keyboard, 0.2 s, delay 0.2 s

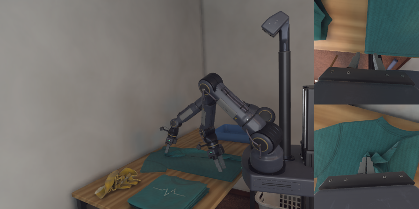R 23 600 1699, -36 93 11, 29 0 96, 2. L 312 573 1285, 28 94 -20, 59 0 81, 40. Base. Camera 1404, -1 15 99, 100 8 0

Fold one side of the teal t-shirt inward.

R> d4 r19 w6 e2 x2
